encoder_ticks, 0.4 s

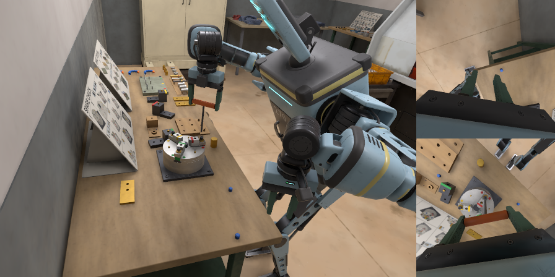R joints 135 16 -80 96 107 -102 -149, 450 -25 255, 1 0 -100, -78 62 0, 89. L joints 133 85 -87 120 -80 104 -83, 383 428 182, 0 0 -100, 87 -49 0, 36. Torso joints 382. Base. Camera 714 813 661, -28 -80 -53, -96 28 8
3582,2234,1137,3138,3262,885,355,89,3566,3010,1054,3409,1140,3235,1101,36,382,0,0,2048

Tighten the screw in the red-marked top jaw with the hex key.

3582,2235,1132,3141,3261,890,413,79,3566,3010,1054,3409,1140,3235,1101,36,382,0,0,2048
